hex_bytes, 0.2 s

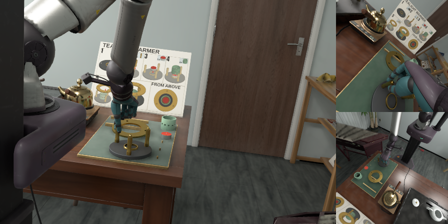R -114 413 1169, 1 100 2, 7 -2 100, 0, tips 9 35 125, 23 55 126, 6 45 70, -10 42 61, -22 40 55. Camera 1271, 3 28 96, 99 -11 0

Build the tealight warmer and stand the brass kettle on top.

800800800800800800FFF81580D7EB7EC7F97EC800800800800800800800800800
